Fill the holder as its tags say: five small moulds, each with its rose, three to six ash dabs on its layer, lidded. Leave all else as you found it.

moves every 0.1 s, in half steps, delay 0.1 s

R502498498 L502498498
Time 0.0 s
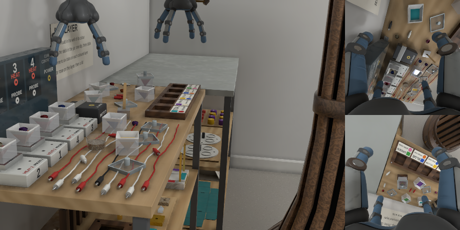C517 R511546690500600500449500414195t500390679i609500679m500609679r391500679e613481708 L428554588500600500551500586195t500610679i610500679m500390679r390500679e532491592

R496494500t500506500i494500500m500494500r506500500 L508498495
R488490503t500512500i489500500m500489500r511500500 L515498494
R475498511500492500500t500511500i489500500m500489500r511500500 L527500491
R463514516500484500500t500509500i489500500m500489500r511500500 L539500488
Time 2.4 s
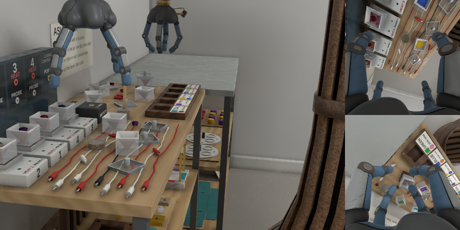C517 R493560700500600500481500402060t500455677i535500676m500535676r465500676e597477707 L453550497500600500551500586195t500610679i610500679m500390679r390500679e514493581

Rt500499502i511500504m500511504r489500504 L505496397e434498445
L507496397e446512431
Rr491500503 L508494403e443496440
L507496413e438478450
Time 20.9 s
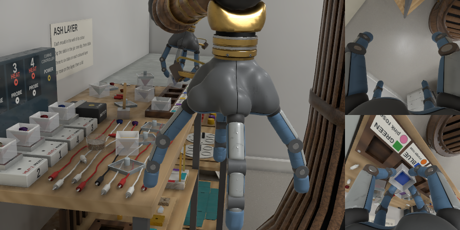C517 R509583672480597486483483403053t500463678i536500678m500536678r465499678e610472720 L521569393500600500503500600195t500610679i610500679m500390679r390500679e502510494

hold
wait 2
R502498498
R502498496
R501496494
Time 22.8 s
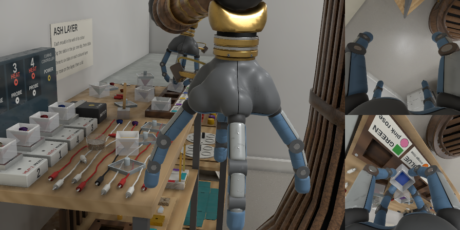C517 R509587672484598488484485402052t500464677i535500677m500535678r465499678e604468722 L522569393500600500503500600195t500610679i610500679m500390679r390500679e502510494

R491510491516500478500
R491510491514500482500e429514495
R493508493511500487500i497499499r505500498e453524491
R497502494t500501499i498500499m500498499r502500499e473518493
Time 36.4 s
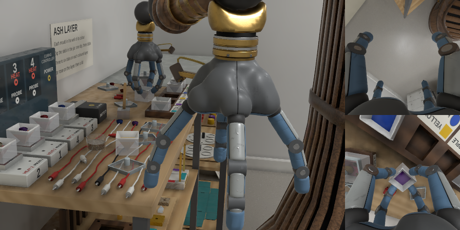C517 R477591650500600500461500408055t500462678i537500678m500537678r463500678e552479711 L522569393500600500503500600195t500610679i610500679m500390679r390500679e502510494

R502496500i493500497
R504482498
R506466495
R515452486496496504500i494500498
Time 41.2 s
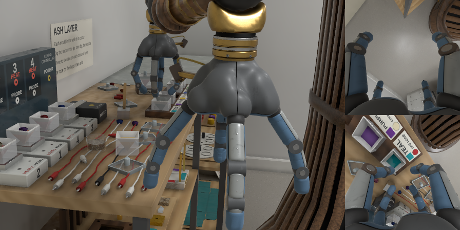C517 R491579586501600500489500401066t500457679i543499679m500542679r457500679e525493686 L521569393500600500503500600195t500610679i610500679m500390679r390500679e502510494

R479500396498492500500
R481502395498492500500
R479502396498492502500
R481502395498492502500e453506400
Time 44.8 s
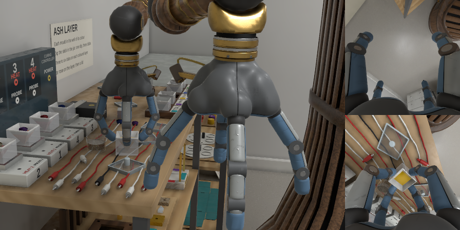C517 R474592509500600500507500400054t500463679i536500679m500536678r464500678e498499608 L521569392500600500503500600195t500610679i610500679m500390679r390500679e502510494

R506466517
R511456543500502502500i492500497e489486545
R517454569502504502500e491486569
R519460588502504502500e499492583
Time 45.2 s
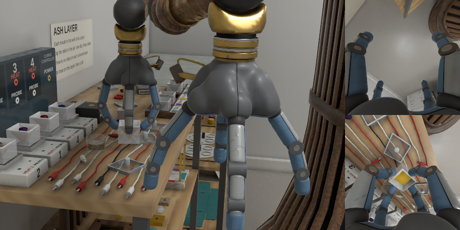C517 R476584516499600501506501400053t500463678i536500679m500536678r464500678e496497615 L522569392500600500503500600195t500610679i610500679m500390679r390500679e502510494

R522466598502504502500e505494590
R525474602504504502500e511494589
R525478602506504501500e515492585
R525482602506506501500e519492584
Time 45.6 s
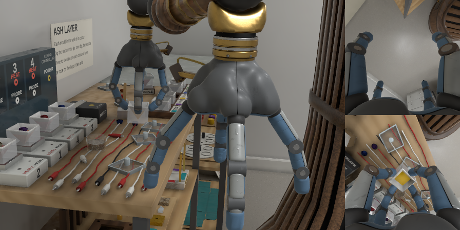C517 R480577537496600502503502400052t500464678i535500679m500535678r465499678e498495636 L521569393500600500503500600195t500610679i610500679m500390679r390500679e502510494

R525484602506506501500
R525486604506506503500
R523488606506506503500
R523490604506506503500e533482583
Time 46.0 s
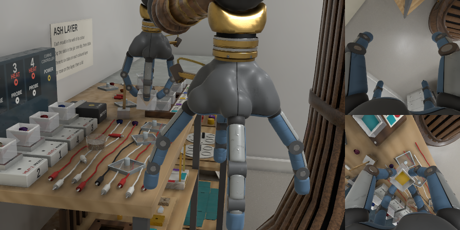C517 R485574560494600506498505400051t500464678i535500678m500535678r465499678e504494656 L522569392500600500503500600195t500610679i610500679m500390679r390500679e502510493

R525492604506508503500e535476581
R525492604506508503500
R523492604506506501500
R525496604506506501500
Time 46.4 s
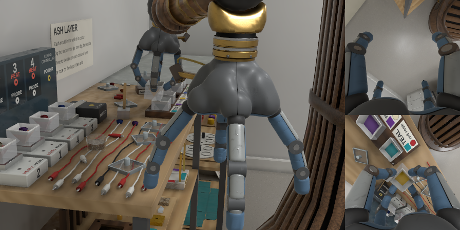C517 R490572583491599509493509401051t500464678i535500678m500535678r466499678e513490675 L521569392500600500503500600195t500610679i610500679m500390679r390500679e502510493

R525496604506506503500
R525496602506506503500
R523498602506506503500
R523500602506506503500m500494498r506501498e561460566
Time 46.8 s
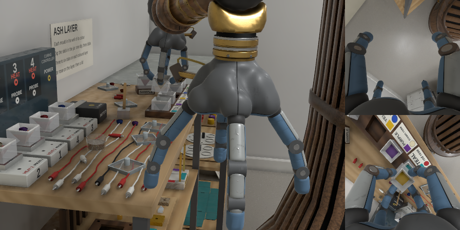C517 R495571606489598514488512401050t500465678i534500678m500534678r466499678e526484693 L522569393500600500503500600195t500610679i610500679m500390679r390500679e502510493

R523502602506506503500e565458564
R525504602504506502500e571460559
R525506600504506502500e572460555
R522510594504504502500
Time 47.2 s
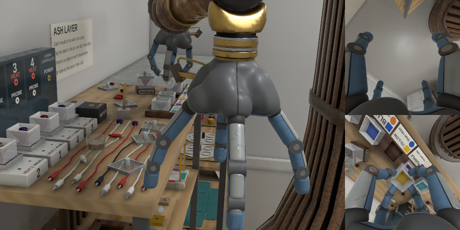C517 R501573632487598518483516403050t500465678i534500678m500534678r466500678e547473711 L522569393500600500503500600195t500610679i610500679m500390679r390500679e502510493

R521514584504502502500
R514524561502502502500
R510534535
R504536516502502500500
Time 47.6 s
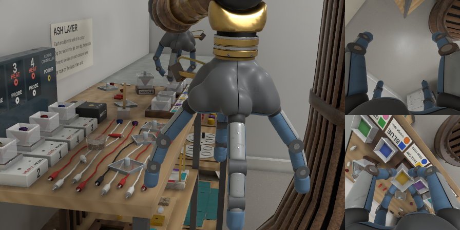C517 R504577645486597519482516403050t500465678i534500678m500534678r466500678e557468717 L522569393500600500503500600195t500610679i610500679m500390679r390500679e502510494

R502530504
R502516498
hold
hold
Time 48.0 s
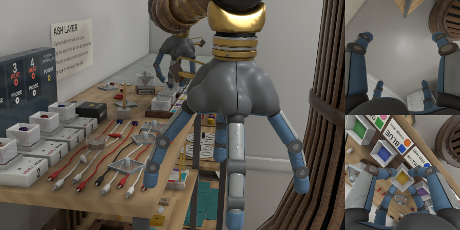C517 R504583646487597520481517403050t500465678i534500678m500534678r466500678e558472716 L521569393500600500503500600195t500610679i610500679m500390679r390500679e502510494

hold
hold
R502498498
R502498496
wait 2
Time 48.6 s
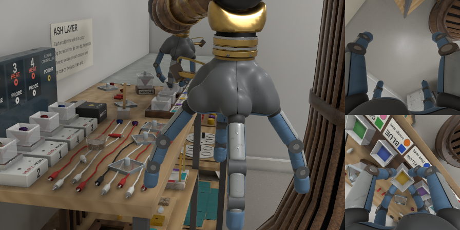C517 R504583646487597520481517403050t500465678i534500678m500534678r466500678e558472716 L522569393500600500503500600195t500610679i610500679m500390679r390500679e502510494

hold
R502508500
R502516498
R504514496498498502500
R505510493
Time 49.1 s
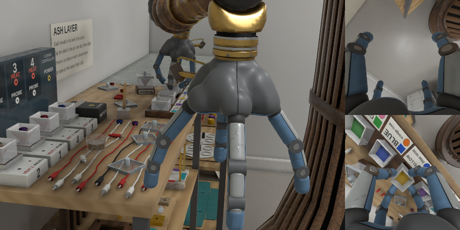C517 R504585646487597520481517403050t500465678i534500678m500534678r466500678e558473715 L522569393500600500503500600195t500610679i610500679m500390679r390500679e502510494

R505508493500500500500
R506506495
R502506502493500495500
R497506506483500488500
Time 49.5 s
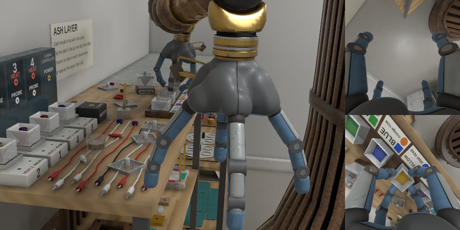C517 R505587645486597519481517403050t500465678i534500678m500534678r466500678e558475715 L522569393500600500503500600195t500610679i610500679m500390679r390500679e502510494

R495508509478500484500
R493508511478500486500
R495508511483500488500
R497508506487500491500t500502499i495501498m500495498r504500498
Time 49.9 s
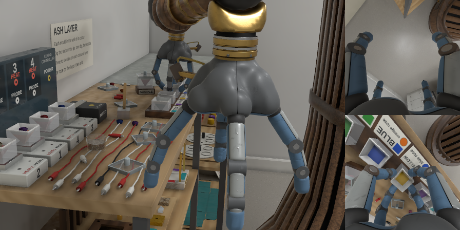C517 R504589646496600506483505402049t500465678i534500678m500534678r466500678e561470717 L522569393500600500503500600195t500610679i610500679m500390679r390500679e502510494

R498502502t500501500i498500500m500498500r501500500
Rt500499500i501500500m500501500r499500500
R502496500t500499500m500501500r499500500
Rt500498500i502500500m500502500r498500500
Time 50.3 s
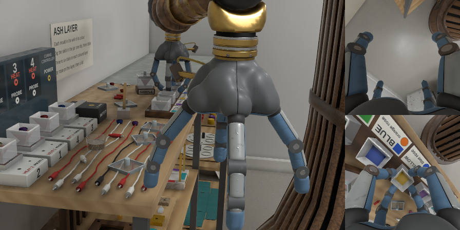C517 R503590647500600500483500402051t500464678i535500679m500535678r465500678e561469718 L522569393500600500503500600195t500610679i610500679m500390679r390500679e502510494

Rt500497500i502500500m500502500r498500500
Rt500497500i503500500m500503500r497500500
hold
R502496500
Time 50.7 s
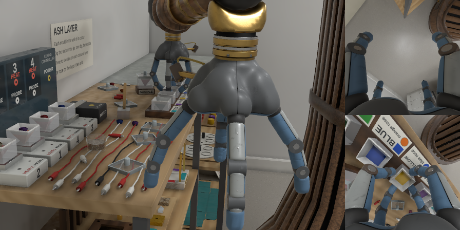C517 R503590647500600500483500402057t500461678i538500679m500538678r462500678e562469718 L522569393500600500503500600195t500610679i610500679m500390679r390500679e502510494

R502482500t500497500i505500500m500505500r495500500
R500464496t500501501i498500501m500498501r501500501
R490454481t500507501i491500501m500492501r507500501
R478450460500498500500t500510500i488500500m500489500r511500500
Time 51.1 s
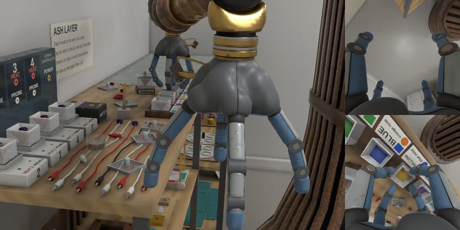C517 R503585647500600500482500402060t500460678i539500679m500540679r460500679e562467719 L522569393500600500503500600195t500610679i610500679m500390679r390500679e502510494

R464452442500494500500t500512500i486500499m500487500r512500500
R454458424500492500500t500512500i493500499m500492500r512500500
R449464417500490500500t500504500i494500500m500494500r505500500e407502458
R449468417500490500500t500505500i496500500m500495500r505500500e407498454
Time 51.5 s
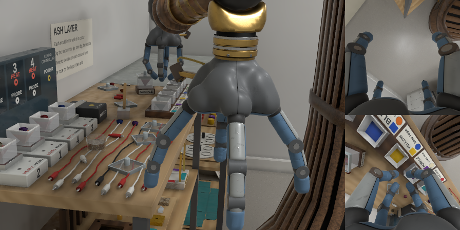C517 R494575633500600500487500401033t500474679i526500679m500527679r474500679e550465715 L522569393500600500503500600195t500610679i610500679m500390679r390500679e502510494

R451472417500488500500t500503499i494500498m500493498r505500498
R449476417500488500500t500502500i498500500m500498500r502500500
R449478415498488500500t500501500
R449480415498490500500
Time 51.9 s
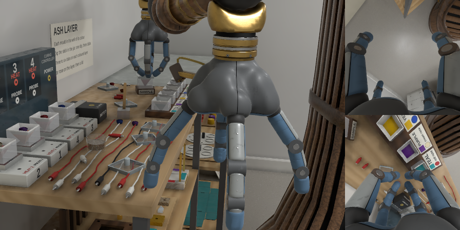C517 R481569614500600500496500400025t500477678i522500678m500522679r478500679e530465703 L521569393500600500503500600195t500610679i610500679m500390679r390500679e502510494

R447482417500490502500m500501500e422502430
R449484419500490502500e428500429
R454488426498492502500e441504434
R461494438498494502500
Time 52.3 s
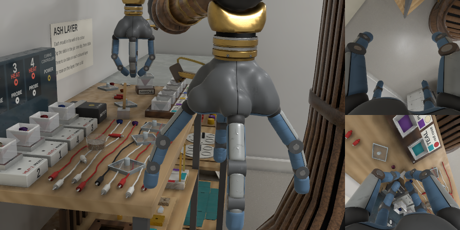C517 R470566596500600500504500400026t500477679i523500679m500523679r477500679e513466689 L521569393500600500503500600195t500610679i610500679m500390679r390500679e502510494

R475498456
R485502475
R495502490
R500500498500498500500
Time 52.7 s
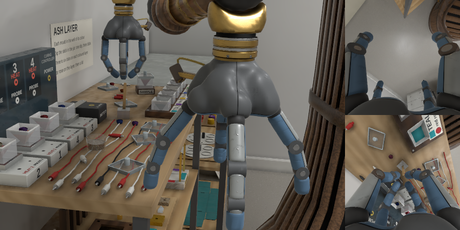C517 R464566587500600500506500400026t500477679i523500679m500523679r477500679e505467679 L521569392500600500503500600195t500610679i610500679m500390679r390500679e502510494

hold
hold
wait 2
R504500502
hold
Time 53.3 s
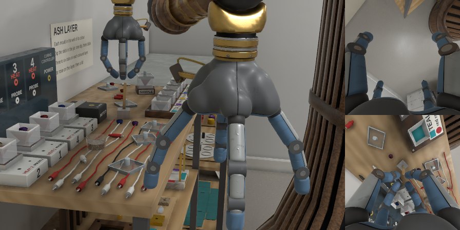C517 R464566587500600500507500400026t500477679i523500679m500523679r477500679e505467679 L522569393500600500503500600195t500610679i610500679m500390679r390500679e502510493

hold
R502498502
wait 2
R502518502
R502538502
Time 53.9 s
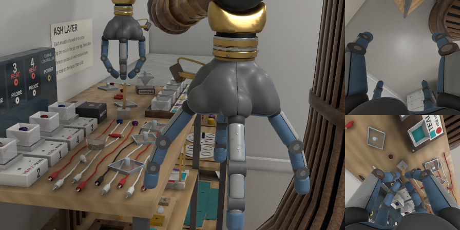C517 R464566587500600500507500400026t500477679i523500679m500523679r477500679e505467679 L522569393500600500503500600195t500610679i610500679m500390679r390500679e502510493

R502556500e503530490
R500564500e503534486
R500556500e503530488
R502536502t500502500i497500500m500497500r503500500e503520492
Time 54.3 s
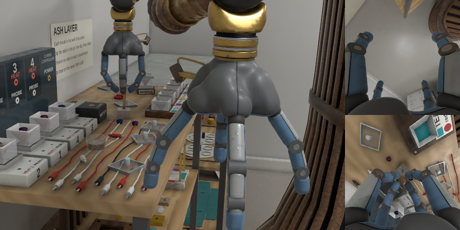C517 R464579587500600500507500400026t500477679i523500679m500523679r477500679e506474677 L521569393500600500503500600195t500610679i610500679m500390679r390500679e502510493

R504518502t500505500i494500500m500495500r505500500e502512496
R502506502m500495500r506500500e500504498
Rt500505500i494500499m500494499r506500499
Rt500505500i494500499m500494499r506500499
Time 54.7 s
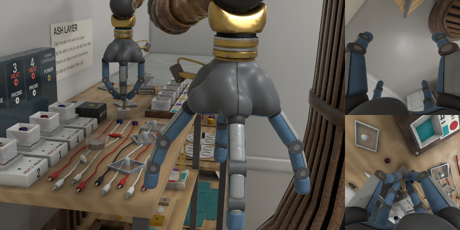C517 R464583587500600500507500400017t500482679i518500679m500519679r482500679e506477676 L522569393500600500503500600195t500610679i610500679m500390679r390500679e502511493

Rt500505500i494500500m500495500r506500500
Rt500505500i495500500m500496500
Rt500505500i495500500m500495500r505500500
Rt500505500i500500499m500495500r500500499
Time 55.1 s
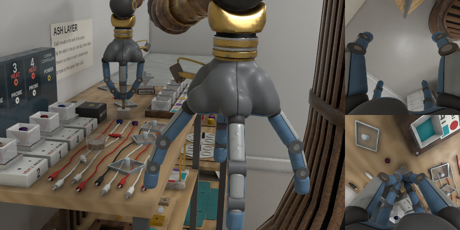C517 R464583587500600500507500400007t500487679i513500680m500513679r486500680e506476676 L521569393500600500503500600195t500610679i610500679m500390679r390500679e502510493

Rt500506500i500500499m500494500r500500499
Rt500506499m500494499
Rt500504497i492499497m500495497r508500497
Rt500505495i487499494m500492493r512500494
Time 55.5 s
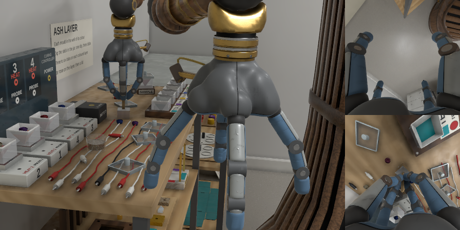C517 R464583587500600500507500400000t500491680i514501680m500510680r485500680e506476676 L522569393500600500503500600195t500610679i610500679m500390679r390500679e502510493

Rt500508494i484500492m500488491r516500492
Rm500489493
R502492500t500507496m500490494r514500493
R502476500
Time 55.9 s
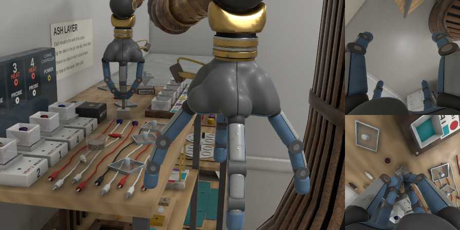C517 R464583587500600500507500400000t500492678i512500679m500509678r488500679e506476676 L522569393500600500503500600195t500610679i610500679m500390679r390500679e502510493

R502460498
R503450490r514500492
R499450472
R494462446e470486463
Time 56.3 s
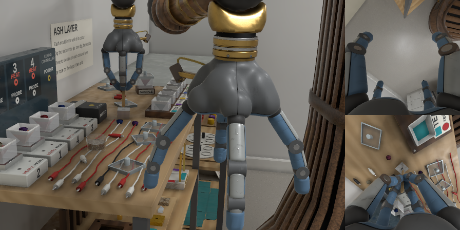C517 R464574586500600500507500400000t500492678i512500679m500509678r488500679e505473677 L522569393500600500503500600195t500610679i610500679m500390679r390500679e502510493

R492474424e459494440
R490482409500500500500e458502426
R490488403t500506497m500491495e459506416
R492492402e463508413
